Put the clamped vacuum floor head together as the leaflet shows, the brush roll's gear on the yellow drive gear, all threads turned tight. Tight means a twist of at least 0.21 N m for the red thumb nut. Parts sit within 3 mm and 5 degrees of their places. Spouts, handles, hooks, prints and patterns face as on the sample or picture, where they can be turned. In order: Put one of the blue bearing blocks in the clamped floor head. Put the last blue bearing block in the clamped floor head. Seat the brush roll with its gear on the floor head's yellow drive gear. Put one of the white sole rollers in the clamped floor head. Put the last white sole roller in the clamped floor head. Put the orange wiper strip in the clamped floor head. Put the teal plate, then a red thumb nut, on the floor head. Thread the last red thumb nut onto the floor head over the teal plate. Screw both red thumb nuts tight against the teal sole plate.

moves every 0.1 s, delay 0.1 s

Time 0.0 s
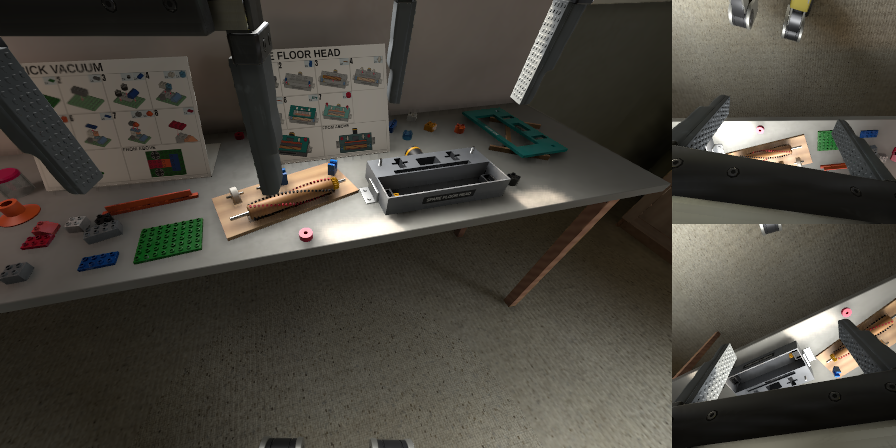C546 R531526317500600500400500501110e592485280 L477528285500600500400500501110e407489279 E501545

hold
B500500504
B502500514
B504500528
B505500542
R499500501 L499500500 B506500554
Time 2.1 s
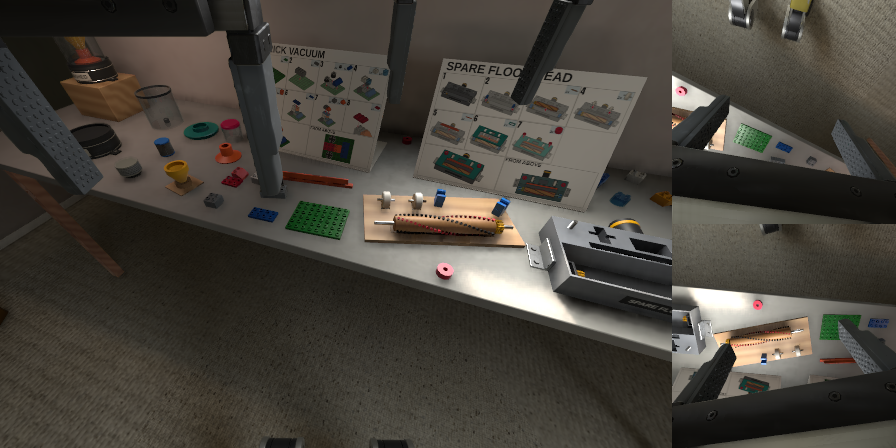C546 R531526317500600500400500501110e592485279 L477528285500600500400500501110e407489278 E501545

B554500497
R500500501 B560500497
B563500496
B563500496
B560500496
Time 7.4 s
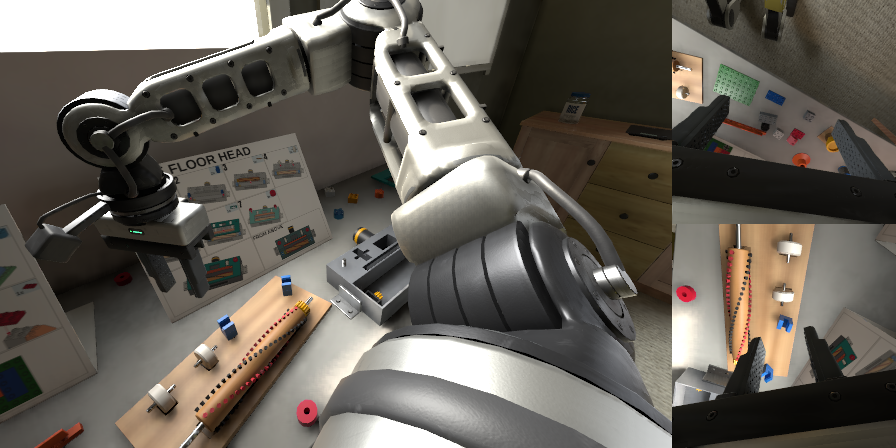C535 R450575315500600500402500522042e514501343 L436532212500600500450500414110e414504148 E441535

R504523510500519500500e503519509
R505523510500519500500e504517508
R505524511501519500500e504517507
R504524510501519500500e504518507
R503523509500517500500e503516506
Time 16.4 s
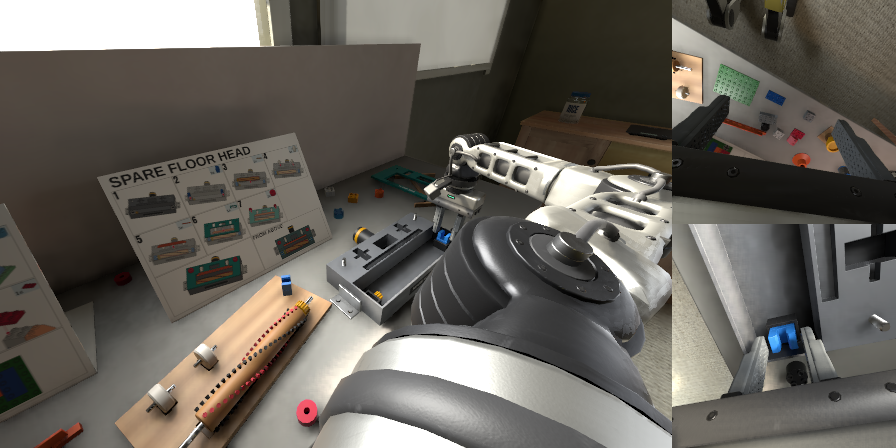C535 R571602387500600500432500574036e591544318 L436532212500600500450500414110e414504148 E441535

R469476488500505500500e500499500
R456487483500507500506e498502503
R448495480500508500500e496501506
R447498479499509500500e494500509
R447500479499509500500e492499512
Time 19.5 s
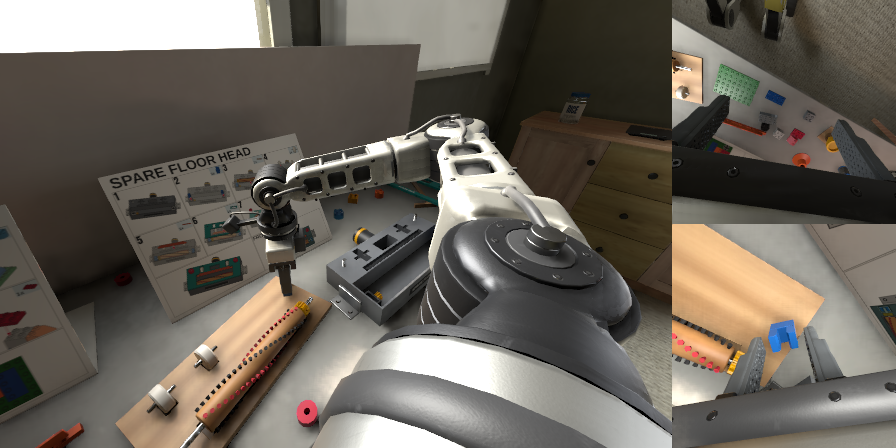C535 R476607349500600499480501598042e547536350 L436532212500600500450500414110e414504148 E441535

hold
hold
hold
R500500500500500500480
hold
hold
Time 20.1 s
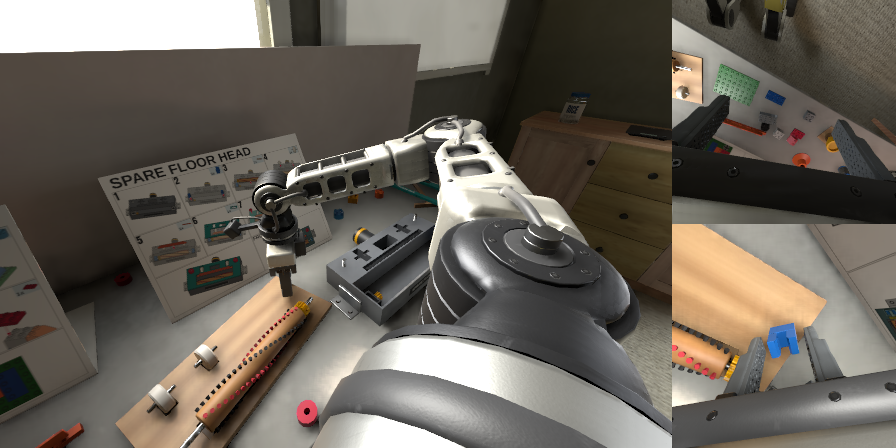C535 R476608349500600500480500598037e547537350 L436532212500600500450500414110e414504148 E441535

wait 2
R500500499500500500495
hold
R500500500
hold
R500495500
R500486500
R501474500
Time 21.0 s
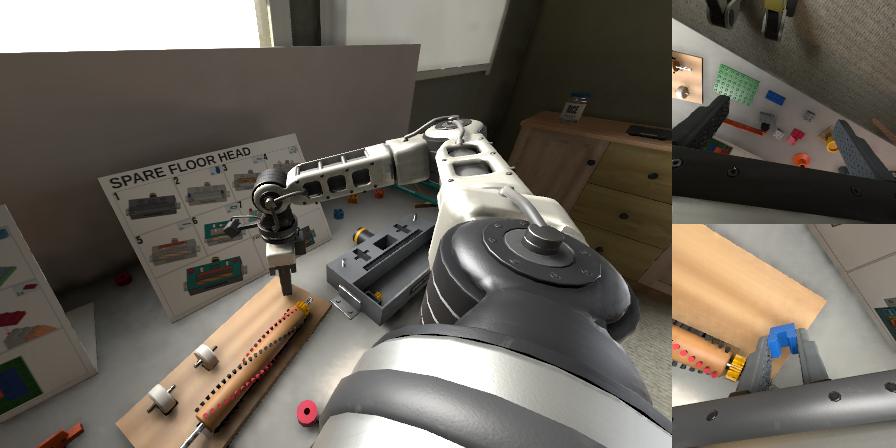C535 R476607349500600500480500598026e547536350 L436532212500600500450500414110e414504148 E441535

R504464500500498500500
R515462497500495500500
R530467493500489500500
R543477491500485500500
R550487490499482499500e547509476
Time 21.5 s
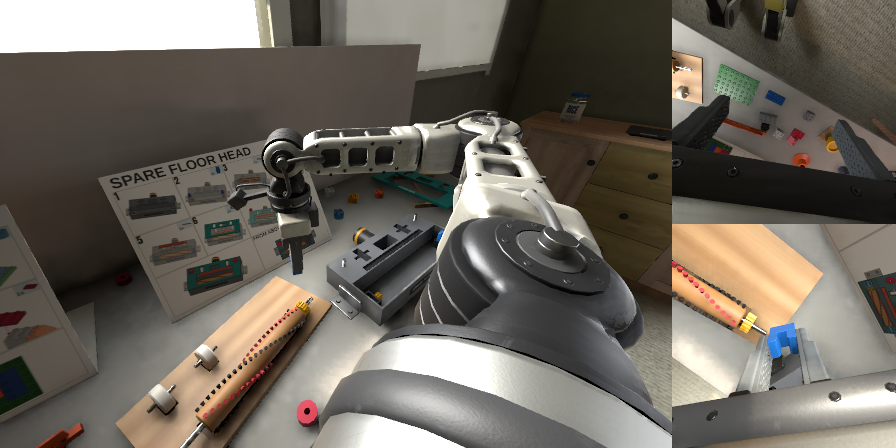C535 R488589347499600500466499594026e561535345 L436532212500600500450500414110e414504148 E441535

R552495489499481499500e548515471 Le500501501
R552500489499481499500e547517466
R548504490500483500500e541515463
R544509491500485499500e537514462
R533514493500488499500
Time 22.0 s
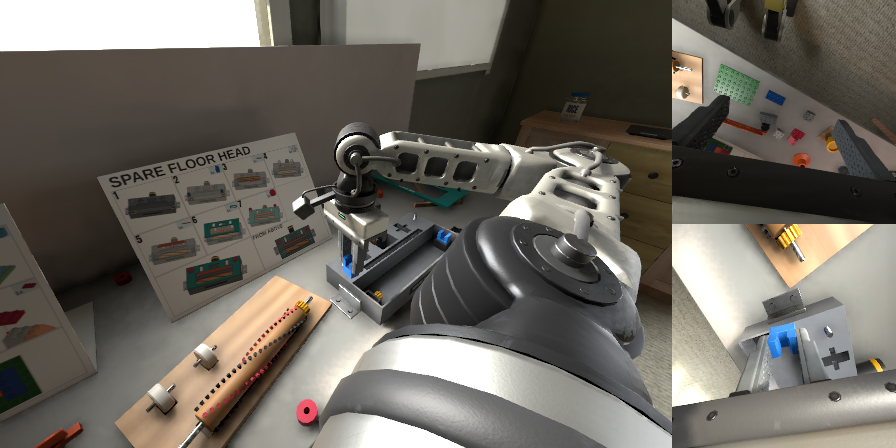C535 R512588342499600500440500580026e580541331 L436532212500600500450500414110e414504148 E441535

R521519496500492499500
R510522498
R503521499500499500500
R501518500
R500513501
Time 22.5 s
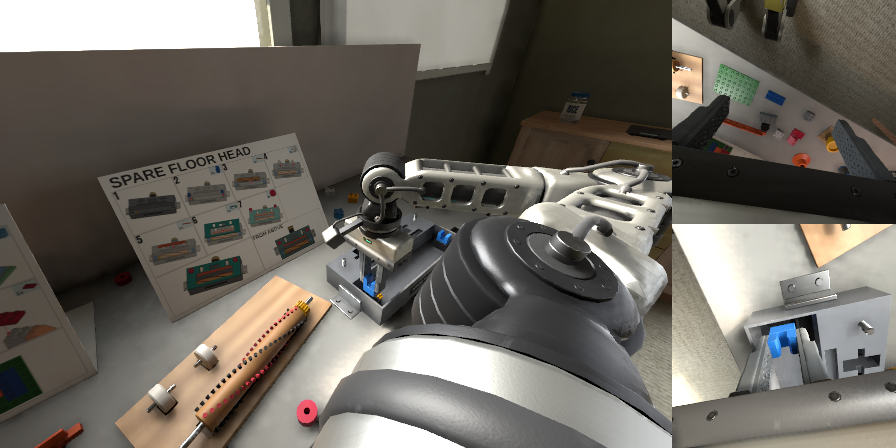C535 R520599340500600499432501574026e589543321 L436532212500600500450500414110e414504148 E441535

R500509500
R499505500
R500503500
hold
hold
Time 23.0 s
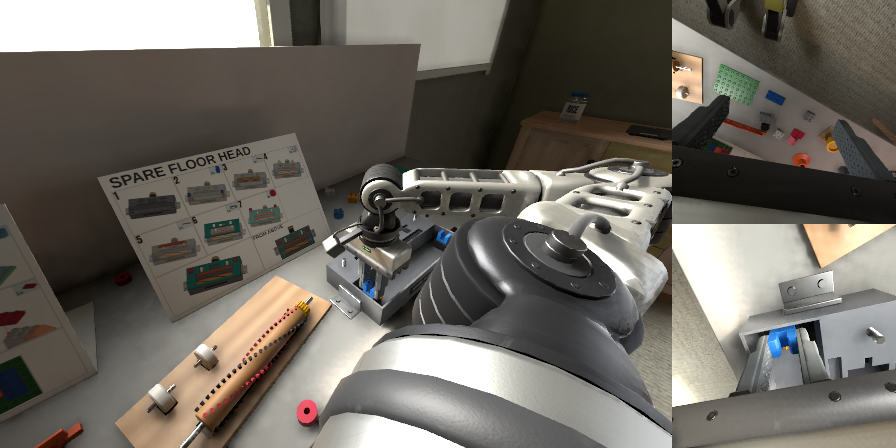C535 R520602340500600499432501574026e589542321 L436532212500600500450500414110e414504148 E441535

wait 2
R499501500
R499503500
R500504500
R500504500e499504500
R500504500
R500504500
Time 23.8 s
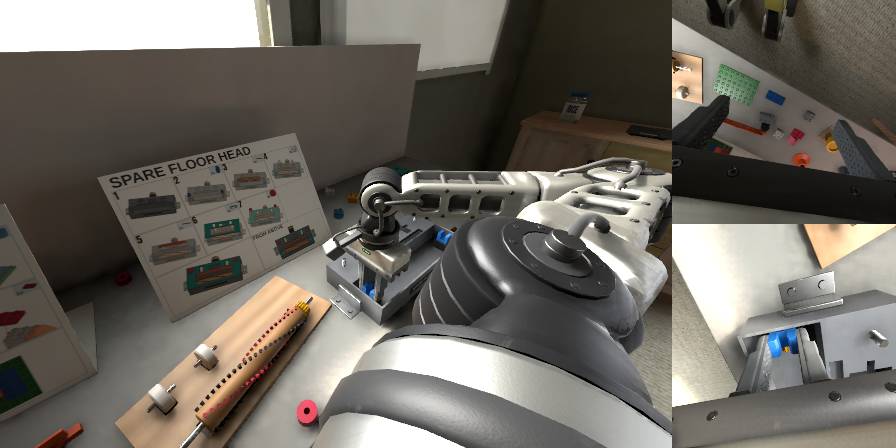C535 R519604340500600500433500574026e589543321 L436532212500600500450500414110e414504148 E441535

R501504500
R501505500
R500505500
hold
R500501500
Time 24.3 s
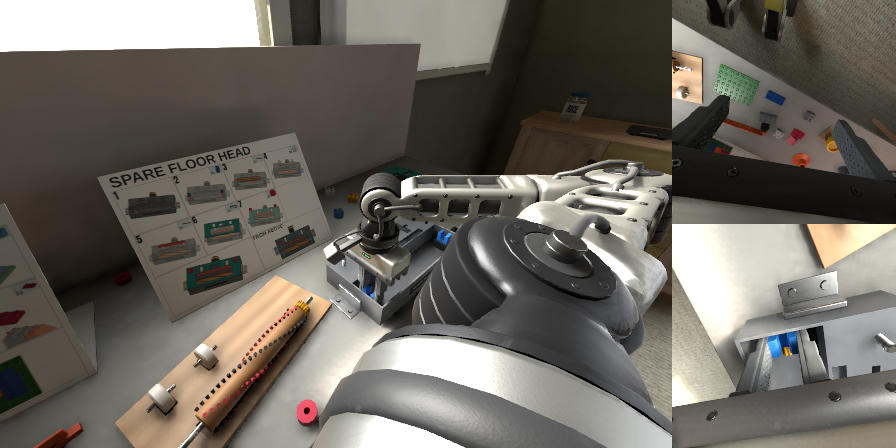C535 R520606340500600500433500574026e589543322 L436532212500600500450500414110e414504148 E441535

hold
hold
hold
R500501500500500499510
hold
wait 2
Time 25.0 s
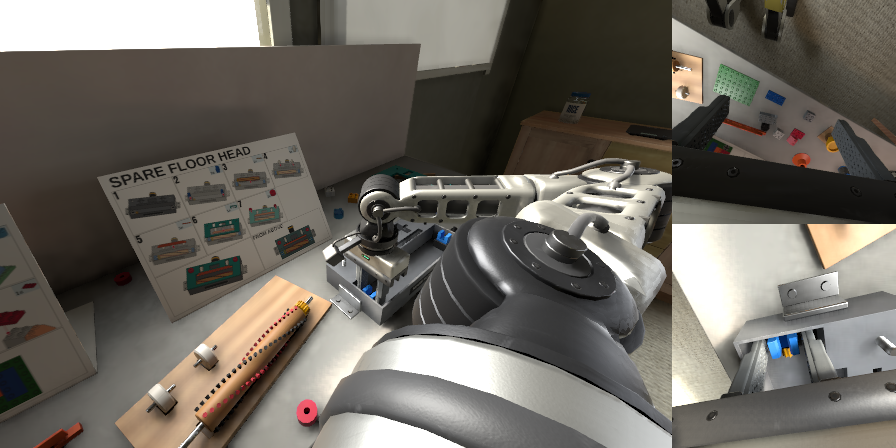C535 R520606340501600500433501574036e588543322 L436532212500600500450500414110e414504148 E441535

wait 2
R500490500
R499479500
R495471499500499500500
R488469497500498500500
R472476494500496500500
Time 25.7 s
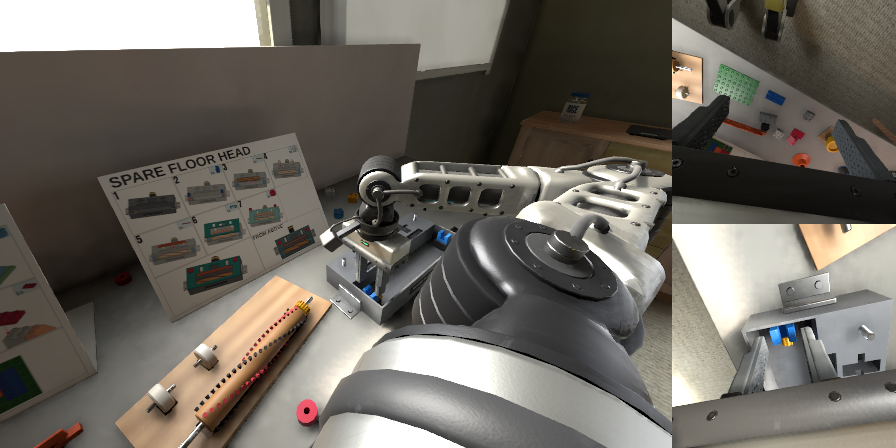C535 R518597340501600500432501573036e588543322 L436532212500600500450500414110e414504148 E441535

R457486490500494500525
R450494487500493500500
R450499484500493500500
R453501478499493501500
R456500473500493501500
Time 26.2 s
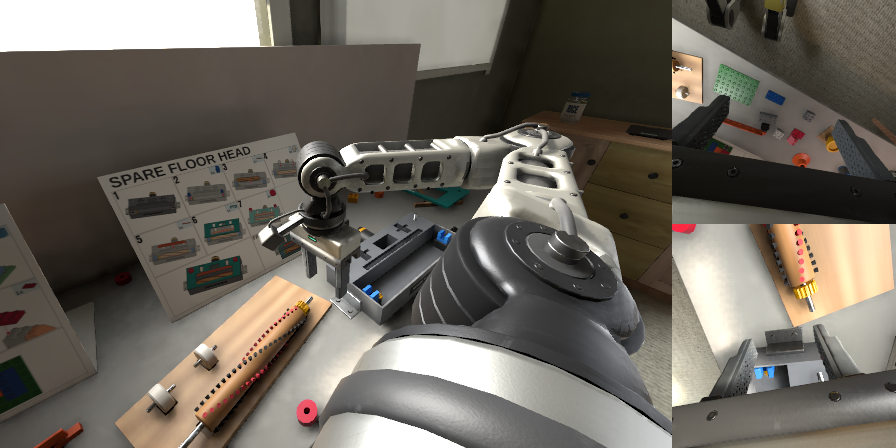C535 R495592333501600500424501565061e569537340 L436532212500600500450500414110e414504148 E441535

R460500468500493501500e446487521
R463500464500492501500e445486517
R468502464500493500500e445487512
R473505467500494500500
R480510475500496501500
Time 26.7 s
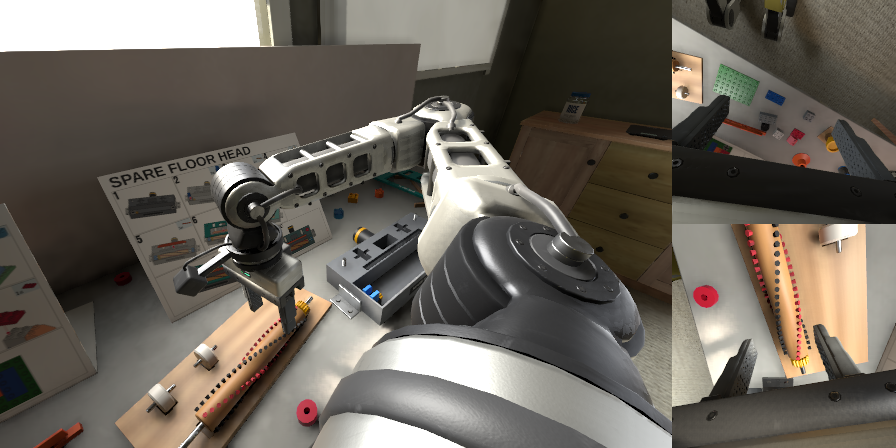C535 R476592315501600500416501555061e540530351 L436532212500600500450500414110e414504148 E441535

R488514483500497501500
R494513492
R498509498
R500505500
hold
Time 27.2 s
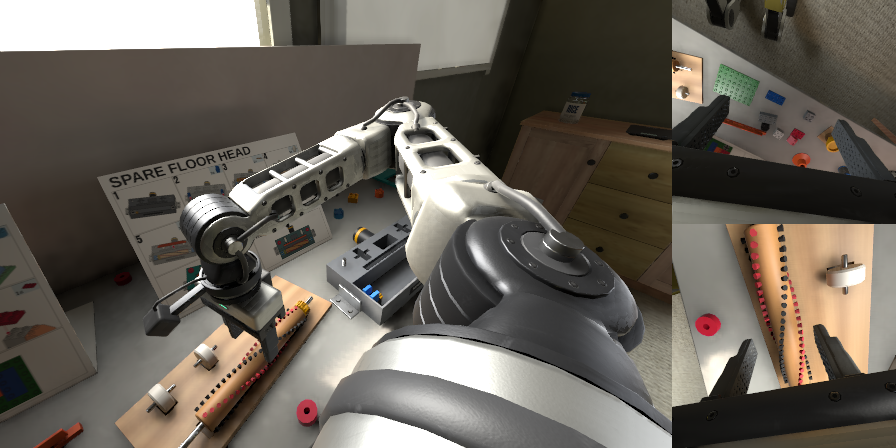C535 R471598309500600500414500552061e527531352 L436532212500600500450500414110e414504148 E441535

hold
hold
R499504501
R499509502499500500500
R500516501
R500520500
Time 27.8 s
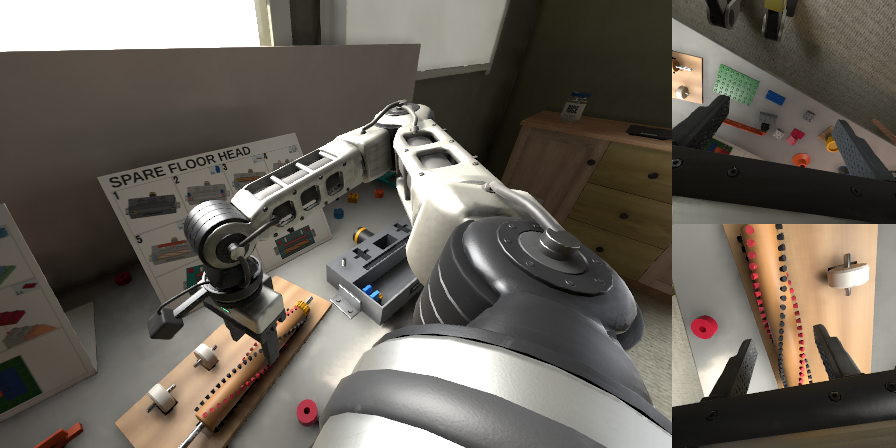C535 R471601310500600500414500552061e527532352 L436532212500600500450500414110e414504148 E441535

R500521500
R500519500
R500513500
R500508500
R500504500
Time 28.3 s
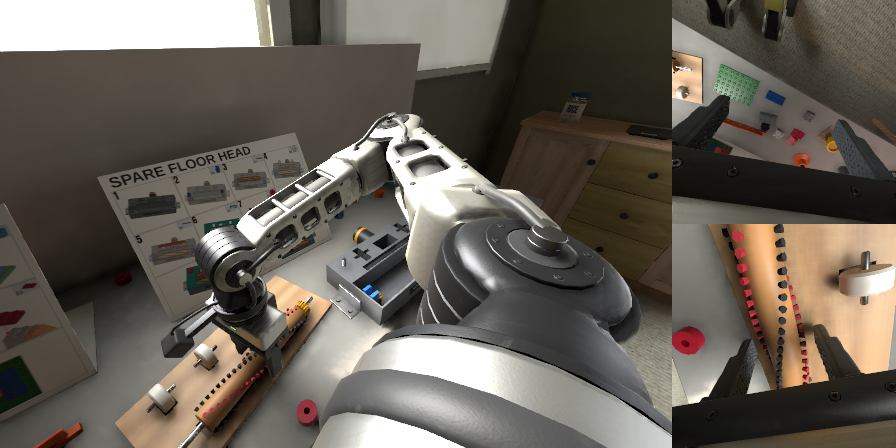C535 R471610310500600499414500552061e526536352 L436532212500600500450500414110e414504148 E441535

hold
hold
R500500500500500500475
hold
hold
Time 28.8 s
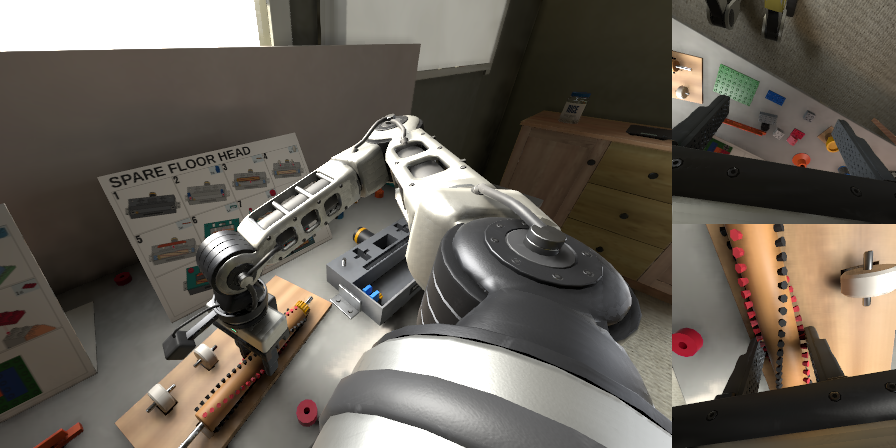C535 R471611310500600499414500552042e526536352 L436532212500600500450500414110e414504148 E441535

hold
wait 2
R500490500
R500479500
R500466500e506483500
R502458502500502500500
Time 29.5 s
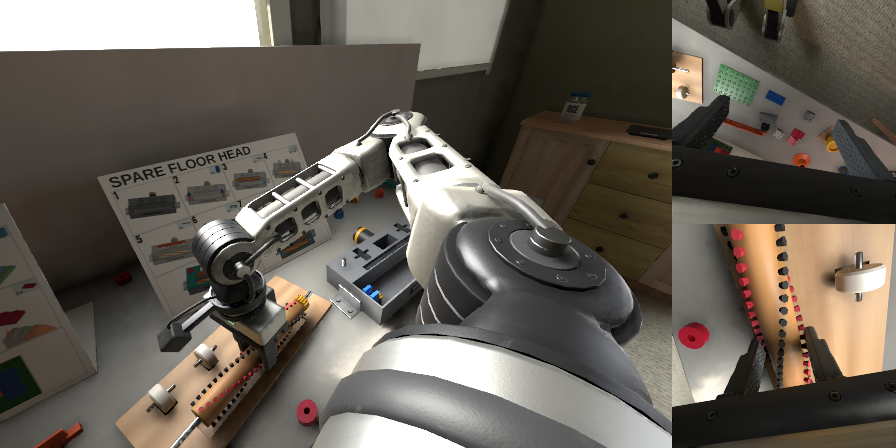C535 R471605310500600499414500552042e527535352 L436532212500600500450500414110e414504148 E441535

R506459505500509500500
R511467508500515500500
R514480510500519500500
R515492510500520499500
R515498511500519499500
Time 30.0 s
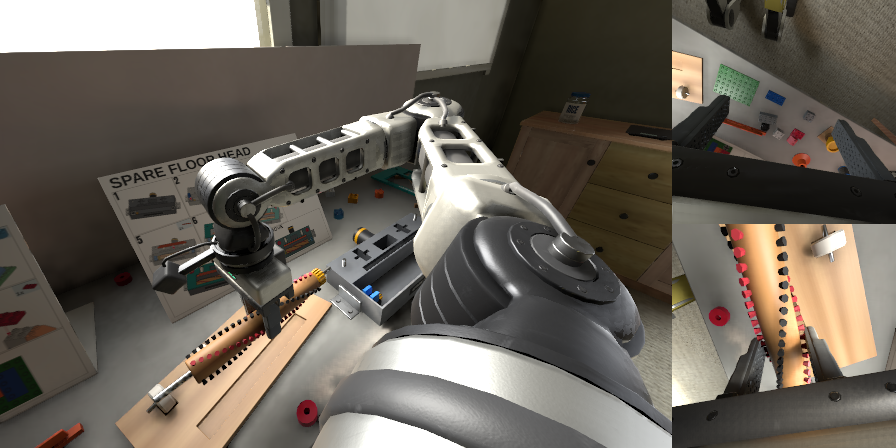C535 R476589313500600499428500570042e536529352 L436532212500600500450500414110e414504148 E441535

R515499511500519500500
R515499511501520500500
R514500511501520500500
R514500511500519500500
R515500510500519500500
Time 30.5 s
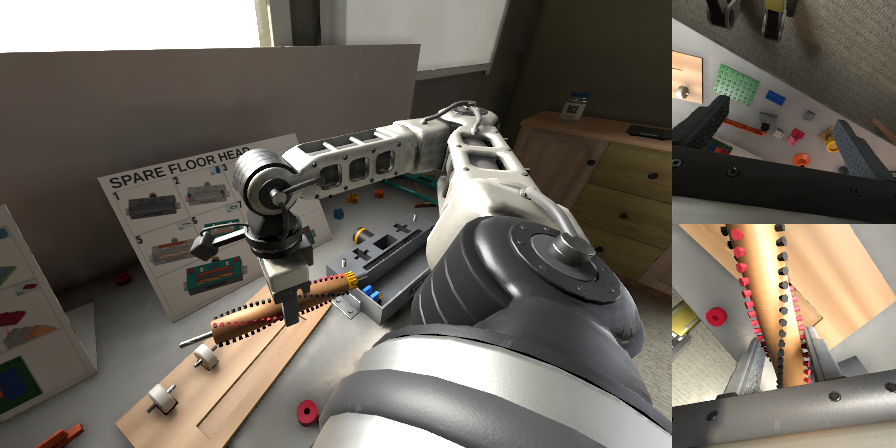C535 R484589319500600500458500591042e548532350 L436532212500600500450500414110e414504148 E441535

R515500510500519500500
R515500510500519500500
R515499511500520499500
R515499511500520499500
R514499511500519500500
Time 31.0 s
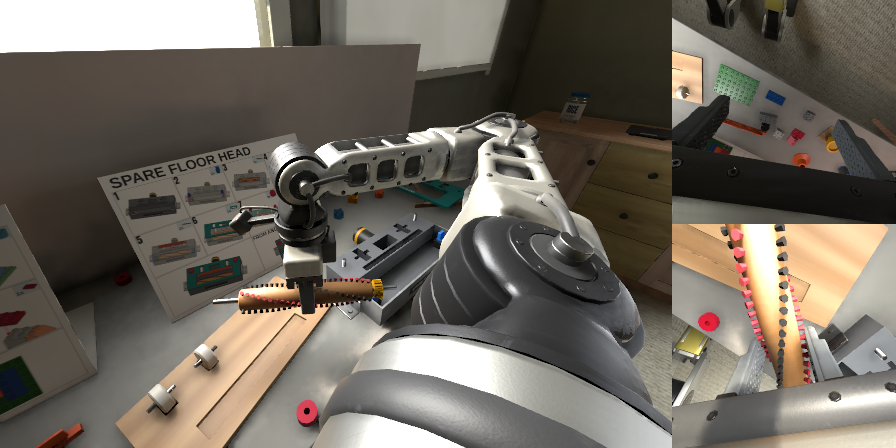C535 R492589325500600500493500600042e560535346 L436532212500600500450500414110e414504148 E441535

R515500511500519500500
R515500510501520500500
R515500510501520500500e518508488
R515499511500519500500e517511487
R515499511500519500500
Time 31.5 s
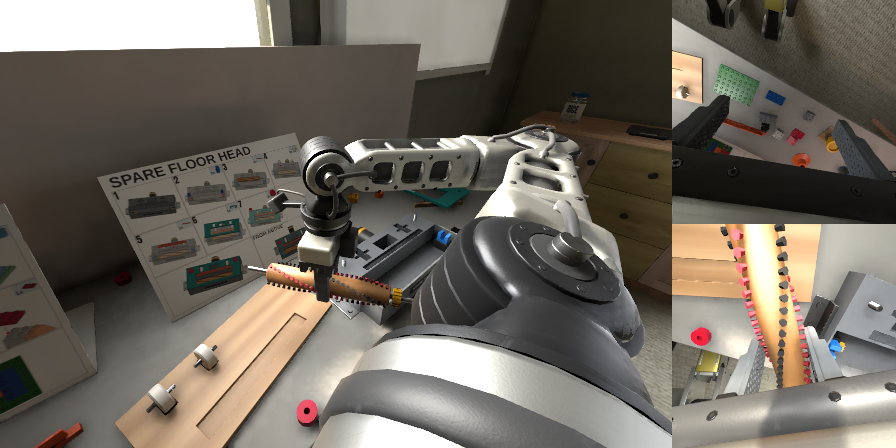C535 R500589330500600500529500596042e570537340 L436532212500600500450500414110e414504148 E441535

R514499511500519500500
R515500510500519499500
R515500510500520499500
R515499511500520500500
R514499511500519500500
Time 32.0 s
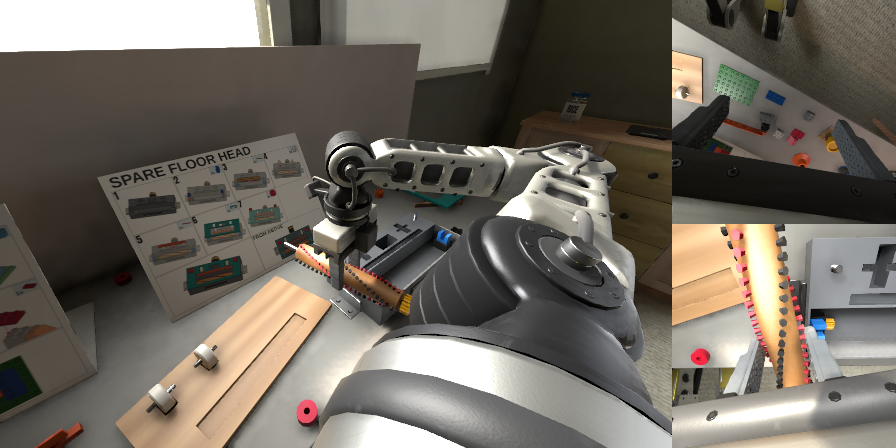C535 R507589336500600500561500579042e578541333 L436532212500600500450500414110e414504148 E441535

R514500511500519500500
R515500510500519500500
R515499510500520500500
R515499511501520500500e510507488
R515499511501519499500e507507490
